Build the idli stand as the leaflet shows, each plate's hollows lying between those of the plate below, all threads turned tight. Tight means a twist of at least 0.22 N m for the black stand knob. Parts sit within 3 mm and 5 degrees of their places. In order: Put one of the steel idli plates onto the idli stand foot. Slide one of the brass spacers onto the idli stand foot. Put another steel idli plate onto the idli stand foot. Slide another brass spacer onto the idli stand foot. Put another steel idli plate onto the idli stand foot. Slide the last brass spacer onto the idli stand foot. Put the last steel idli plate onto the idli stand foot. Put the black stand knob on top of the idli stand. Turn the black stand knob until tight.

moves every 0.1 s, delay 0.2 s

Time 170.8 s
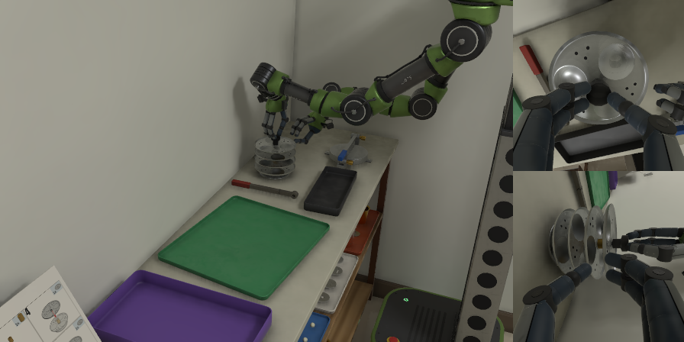C527 R539712747431526432481403482016t500483646i512516646m488516647e656679754 L518700728499600500572500570020t500519646i512482647m488482647e583653675

L501497500501430500500
L501498500501427500500
L501499501501426500500
L501499501501426501500
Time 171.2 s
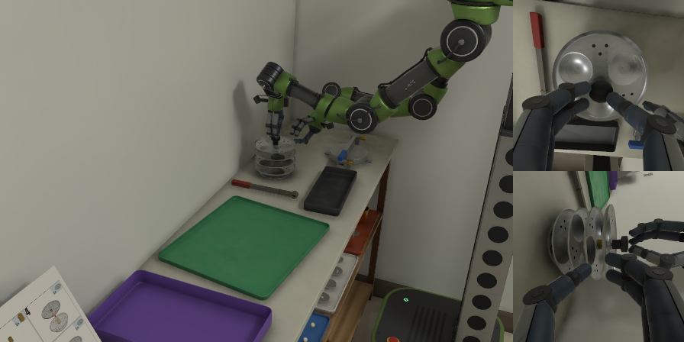C527 R539711747431526432482403482016t500483646i512516646m488516647e656679754 L518699727500600499528501596019t500519646i512482647m488482647e589661671

L500500500501429501500
L500504501501448502500
L500508500501474502500
L501509500500511501500
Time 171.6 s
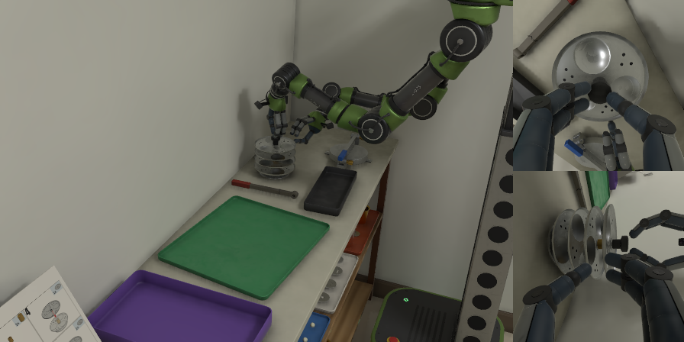C527 R539711747431526432481403482016t500483646i512516646m488516647e656678754 L518699727501600499450501586019t500519646i512482647m488482647e598667670

L502506499500541500500
L502503499500561500500
L502503499500571500500
L502503500500575500500
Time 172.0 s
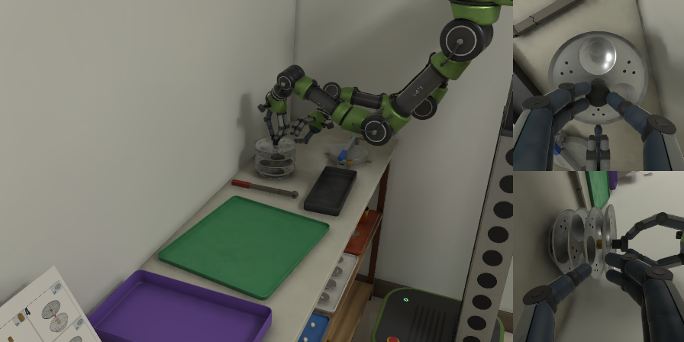C527 R539711747431526432482403482016t500483646i512516646m488516647e656678754 L518700727500600500450500587019t500519645i512482647m488482647e598667669

L503503500501576499500
L503503499501576499500m500500499
L503502498501573498500m500501499
L504497498501554498500
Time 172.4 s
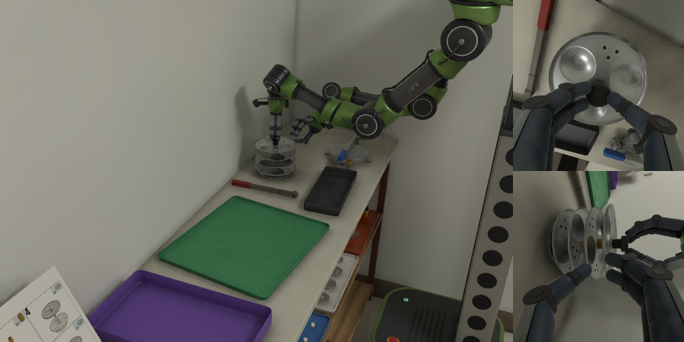C527 R539711747431526432482403482016t500483646i512516646m488516647e656678754 L518700728499600499517501599020t500519645i512482647m488482647e591662671

L504492498500532498500
L503492498
Lm500500501
hold
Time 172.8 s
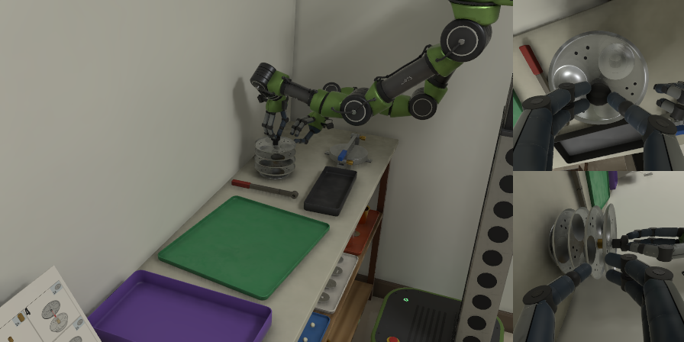C527 R539712747431526432481403482016t500483646i512516646m488516647e656679754 L519700728499600500572500569020t500519646i512482647m488482646e583653675

hold
hold
hold
L501499500500477500500
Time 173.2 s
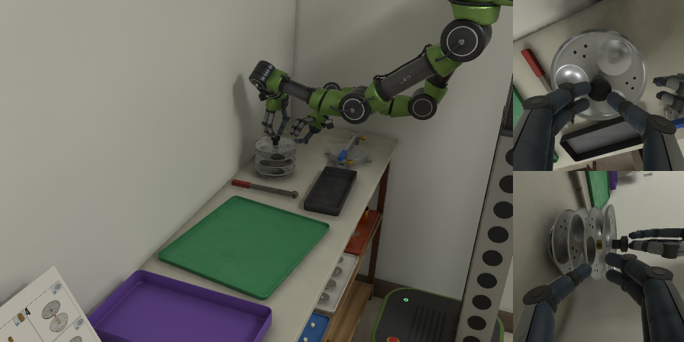C527 R539711747431526432482403482016t500483646i512516646m488516647e656679754 L519699727500600500575500566019t500519646i512482647m488482647e582652675

L500499500500454500500
L501499499500436500500
L501499499501429500500
L501499500501426501500
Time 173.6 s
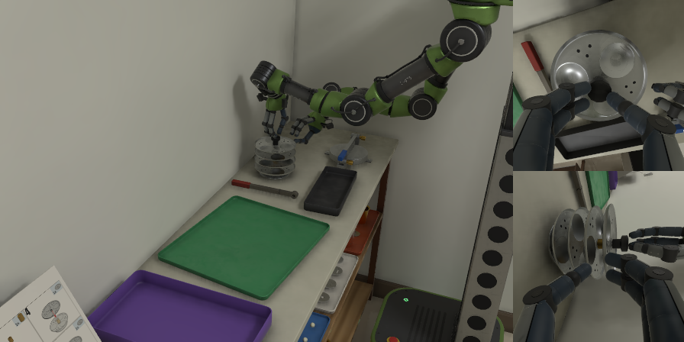C527 R539711747431526432481403482016t500483646i512516646m488516647e656679754 L519699727500600499562501579019t500519646i512482647m488482647e584655674

L501499501501426501500
L501499501501425501500
L500499500501429501500
L500504501501448502500
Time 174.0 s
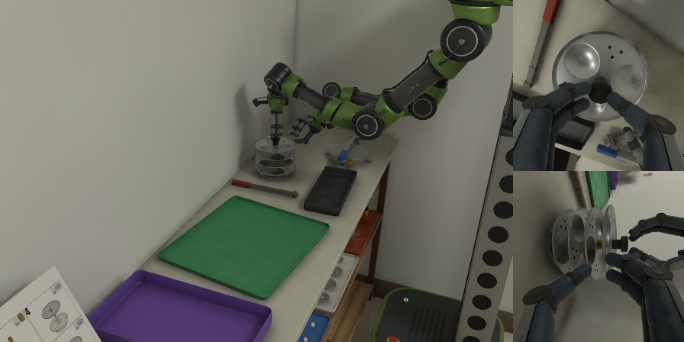C527 R539711747431526432482403482016t500483646i512516646m488516647e656679754 L518699727501600499488501599019t500519646i512482647m488482647e594665670

L500508500501474502500
L502509500500511501500
L502506499500541500500
L502503499500561500500
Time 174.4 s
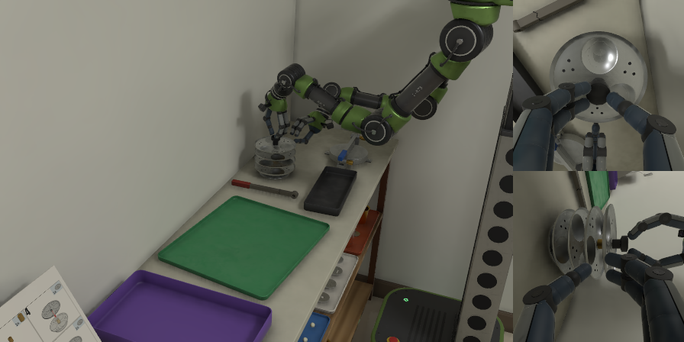C527 R539711747431526432482403482016t500483646i512516646m488516647e656678754 L518700728500600500432500573019t500519646i512482647m488482647e600669670

L502503499500571500500m500499500
L502503499500575500500
L502503499501577500500
L503503499501577499500
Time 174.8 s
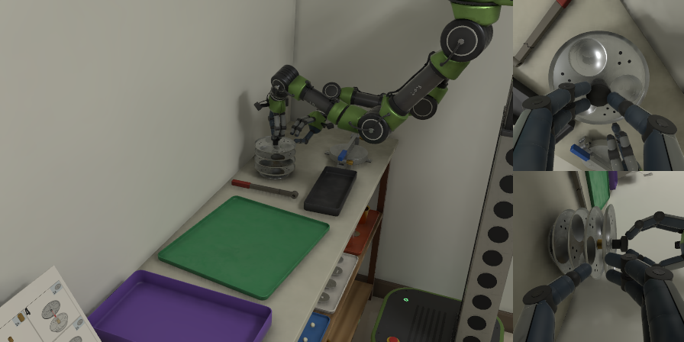C527 R539711747431526432482403482016t500483646i512516646m488516647e656678754 L518700728500600499476501597019t500519646i512482647m488483647e596666669

L503502498501573498500
L503497498501554498500m500499500
L503492498500528498500
L502492498500491499500
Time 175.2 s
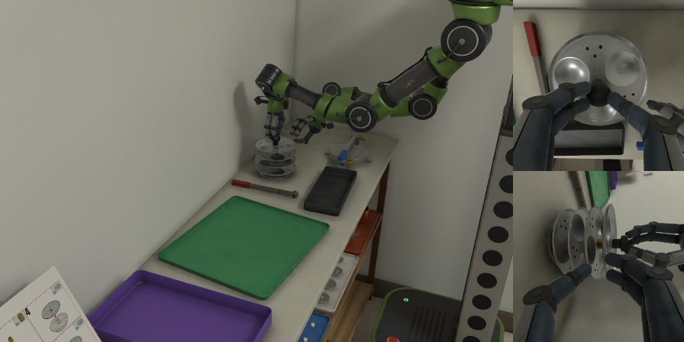C527 R539711747431526432482403482016t500483646i512516646m488516647e656678754 L518701728498600500555501584020t500520645i512482647m488483646e585657673

L502493499500460500500t500498500
L502496500500439500500t500499500
L502497500501430500500
L501498501501427500500t500501500
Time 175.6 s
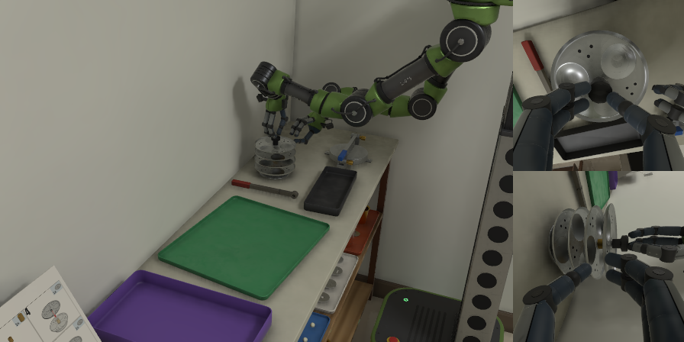C527 R538712747431526432481403482016t500483646i512516646m488516647e656679754 L518699727500600499561501579019t500519646i512482647m488482646e584656673

L500499500501426500500
L500499500501425501500
L500500500501429501500
L501504501501448502500
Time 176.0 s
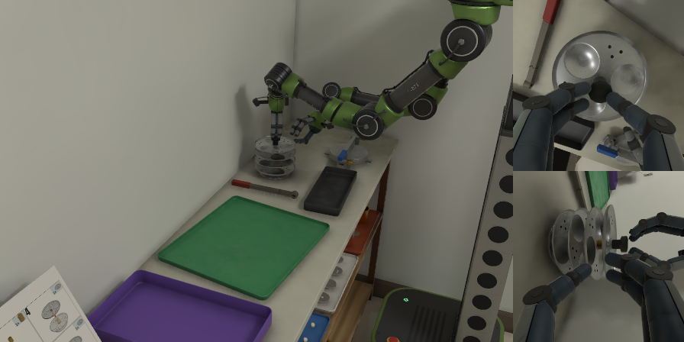C527 R539711747431526432482403482016t500483646i512516646m488516647e656679754 L518699727501600499488501599019t500519646i512482647m488482646e594665670

L501508501501474502500
L502509500500511501500
L501506499500541500500
L502503499500561500500
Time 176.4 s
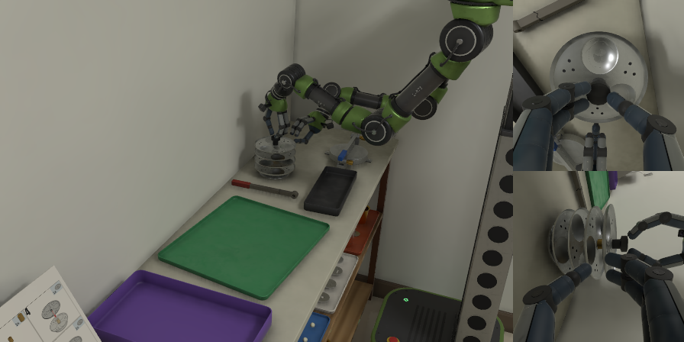C527 R539711747431526432482403482016t500483646i512516646m488516647e656678754 L518700727500600500432500573020t500519646i512482647m488482646e600669670

L502503500500571500500
L503503500501575500500m500501500
L503502500501576499500t500499500
L503502499501577499500
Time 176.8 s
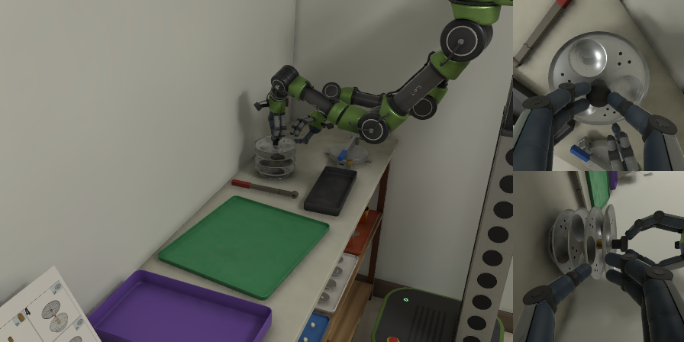C527 R539711747431526432482403482016t500483646i512516646m488516647e656678754 L518701727499600499476501597020t500520645i512482647m488482646e596666669

L503501498500573498500
L504497498500554498500m500501501
L504492498500528498500t500498501
L503492498500491499500t500498500
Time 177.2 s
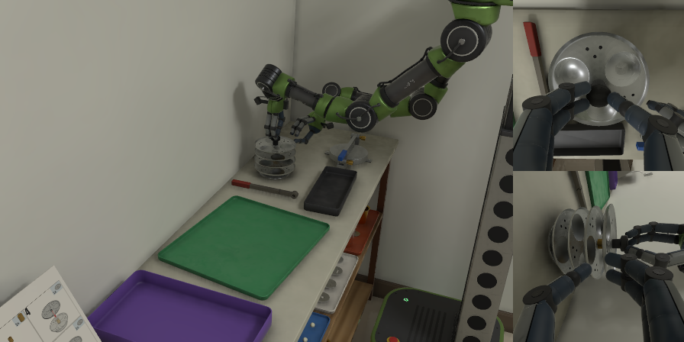C527 R539711747431526432482403482016t500483646i512516646m488516647e656678754 L518701728499600500562501579020t500520645i512482647m488482646e583654674

L501493499500460500500t500498500
L501496499500439500500t500500499m500500499
L501497500501430500500t500501500
L501498500501427500500t500501500
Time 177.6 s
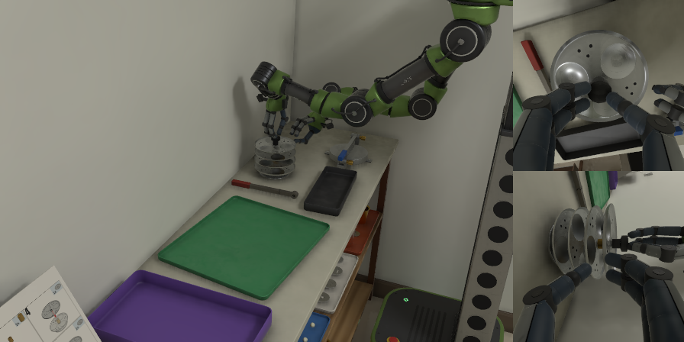C527 R538711747431526432481403482016t500483646i512516646m488516647e656679754 L519699727500600499561501579018t500518646i512482647m488483647e584656673

L501499501501426501500m500499500
L501499501501425501500
L500500501501429501500
L500504501502448502500
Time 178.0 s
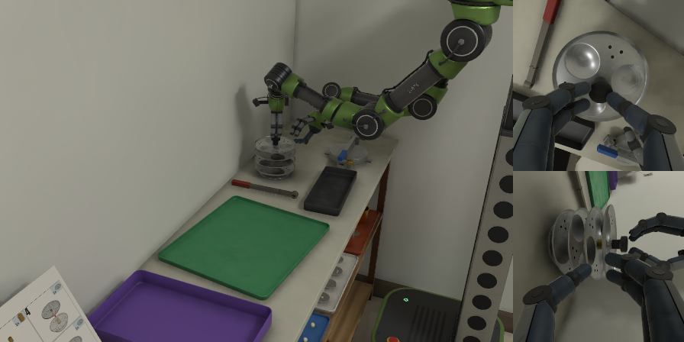C527 R539711747431526432482403482016t500483646i512516646m488516647e656678754 L518699727501600499488502599019t500519645i512482647m488483646e594665670

L500508500501474502500
L501509500500511501500
L502506499500541500500
L502503499500561500500
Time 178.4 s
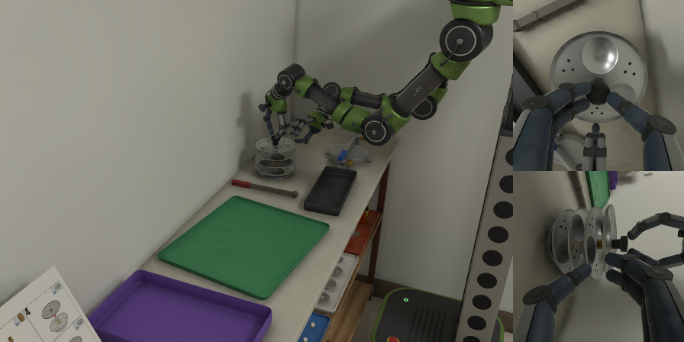C527 R539711747431526432482403482016t500483646i512516646m488516647e656678754 L518700728500600500432500573019t500519645i512482647m488482646e600669670

L502503499500571500500
L502503499500575500500
L503503499501576499500
L503502499501577499500
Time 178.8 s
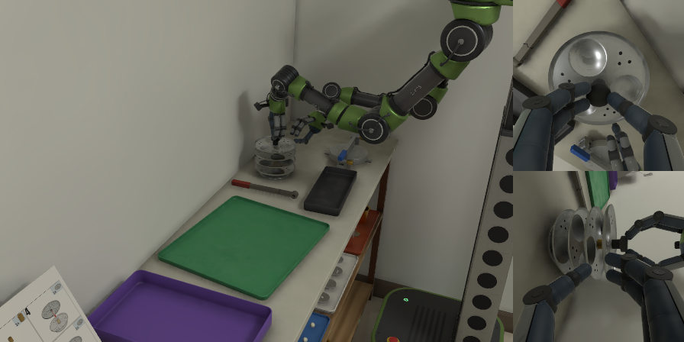C527 R539711747431526432482403482016t500483646i512516646m488516647e656678754 L518701727500600499476501597020t500520645i512482647m488483646e596666669

L503501499501573498500
L503497498501554498500
L504492498t500498501
L503492498500514499500t500498500
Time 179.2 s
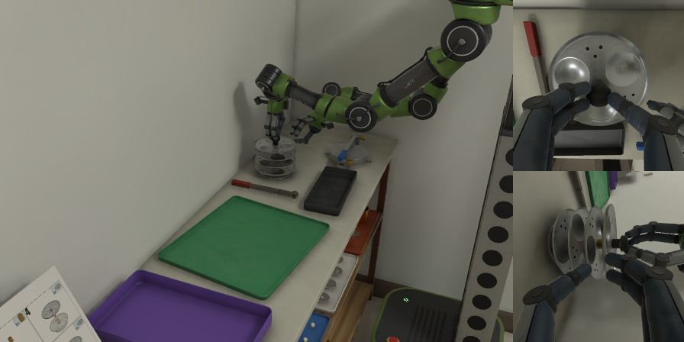C527 R539711747431526432482403482016t500483646i512516646m488516647e656678754 L518701728498600500554501584020t500520645i512482647m488482646e585657673

Lt500498500
hold
Lt500501500
Lt500501500
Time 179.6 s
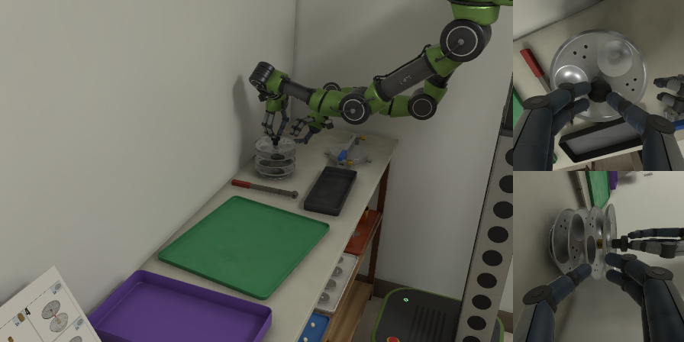C527 R539711747431526432481403482016t500483646i512516646m488516647e656679754 L519699727500600500575500566019t500518646i512482647m488482646e582653675

hold
L501499500500496500500
L501499500500477500500
L501499499500455500500
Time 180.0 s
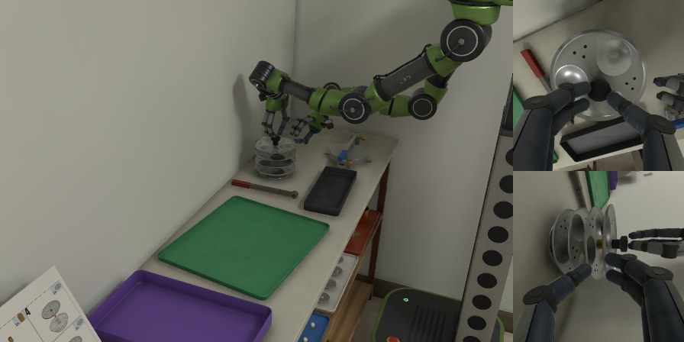C527 R539711747431526432481403482016t500483646i512516646m488516647e656679754 L519699727500600500575500566019t500519646i512482647m488482646e582652675

L501499499500438500500
L501499500501429500500
L501499500501426501500
L501499501501426501500
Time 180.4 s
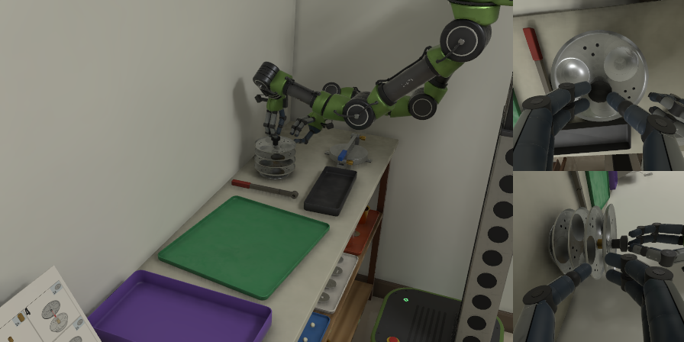C527 R539711747431526432481403482016t500483646i512516646m488516647e656679754 L518699727500600499546501589019t500519646i512482647m488482647e586658672

L501499500501426501500
L500499500501429501500
L500504501501448502500
L500508501501474502500
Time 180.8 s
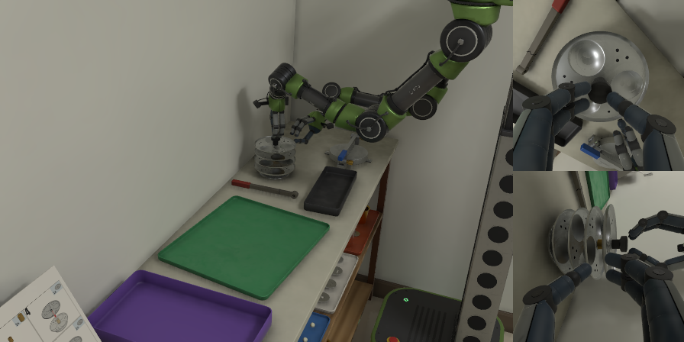C527 R539711747431526432482403482016t500483646i512516646m488516647e656678754 L518699727501600499468501595019t500519646i512482647m488482647e596666670

L501509500500511501500
L502506499500541500500
L502503499500561500500
L502503499500571500500
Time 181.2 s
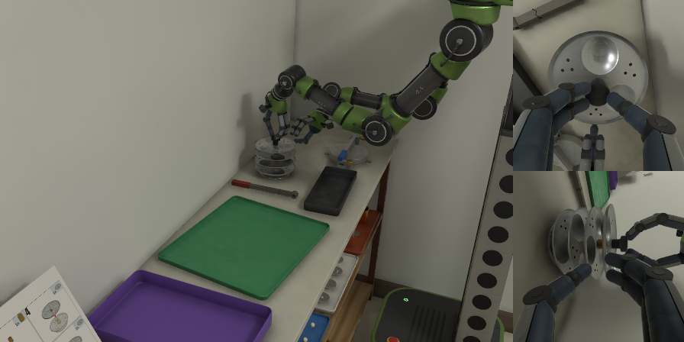C527 R539711747431526432482403482016t500483646i512516646m488516647e656678754 L518701728500600500434500575019t500519646i512482647m488482646e600669670

L502503499500575500500
L503503499501576499500
L503503499501577499500t500499500
L503501498501573498500
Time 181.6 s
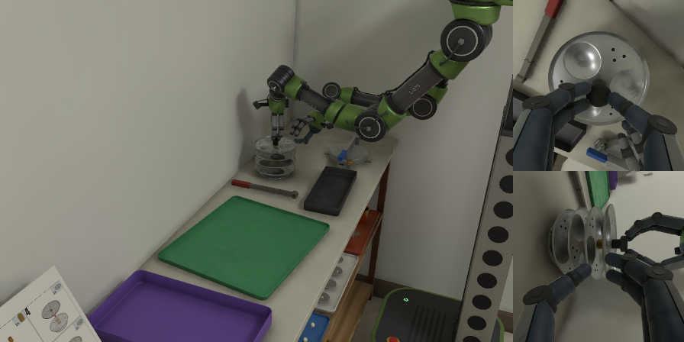C527 R539711747431526432482403482016t500483646i512516646m488516647e656678754 L518701728499600499497501600020t500520646i512482647m488483646e593664670

L503497498501554498500t500498500
L503492498500528498500
L502492498500491499500
L502493499500460500500
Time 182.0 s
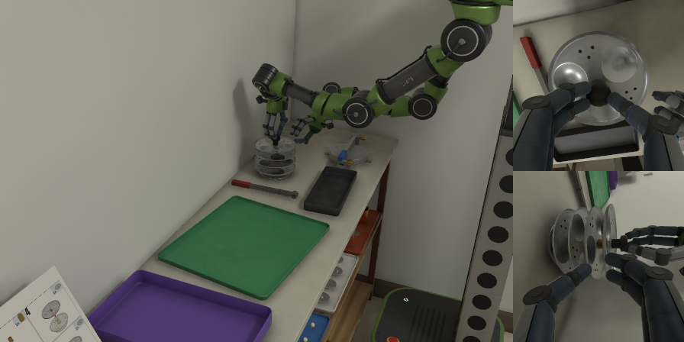C527 R539711747431526432482403482016t500483646i512516646m488516647e656678754 L518701728499600500567501574020t500520646i512482647m488482646e583655674

L502496499500439500500
L502497500501430500500t500501500
L501498501501427500500
L500499501501426500500
